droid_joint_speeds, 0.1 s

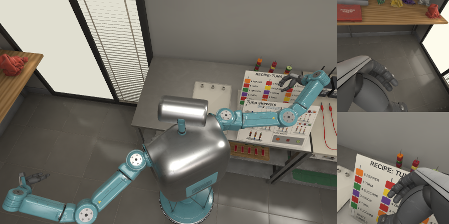R joints 101 121 -71 57 113 -97 -12, 121 -707 294, 15 56 -82, 83 -52 -20, 36, tips 15 21 124, 21 73 126, 4 72 125. L joints 110 115 -68 70 102 -96 36, 218 684 340, 37 -64 -67, -52 -74 42, 36, tips 15 -21 125, 21 -72 126, 4 -72 125. Torso joints 353. Base. Camera -377 216 1433, 49 -18 -85, -44 -90 -6

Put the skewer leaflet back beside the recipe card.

[0.34, 0.43, -0.24, 1.36, -0.05, 0.61, 0.25, 0.62, 0.000, 0.000, 0.000, 0.000, 0.000, 0.000, 0.000, 0.000, 0.000, 0.00, 0.00, 0.00, 0.00, 0.00, 0.00, 0.00, 0.63, 0.000, 0.000, 0.000, 0.000, 0.000, 0.000, 0.000, 0.000, 0.000, 0.000, 0.000, 0.000, 0.00]
